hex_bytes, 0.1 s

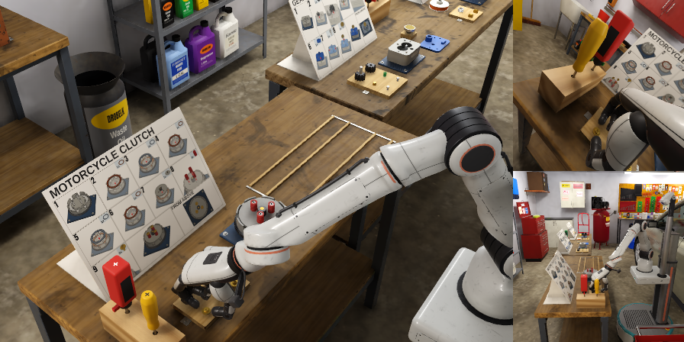R -108 1092 801, 0 100 0, -92 0 39, 15, tips 25 41 155, 24 93 157, 9 62 106, -14 57 93, -30 55 84. Base. Camera 1108, 0 65 76, 100 0 0

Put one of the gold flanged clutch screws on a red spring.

800800800800800800E40800800800800800800800800800800800800800800800800800800
